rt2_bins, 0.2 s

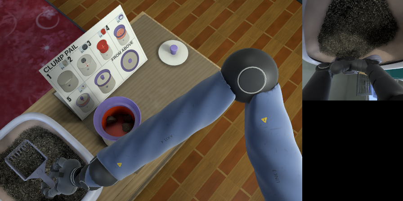R 787 140 152, 53 46 -71, -69 72 -6, 0, tips 0 -4 166, 15 -28 116, -15 31 178. Base. Camera 444 -29 1173, 30 -26 -92, -65 -76 0

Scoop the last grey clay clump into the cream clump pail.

0 127 129 126 126 135 128 255 128 128 128 128 128 128 128 128 128 128 127 127
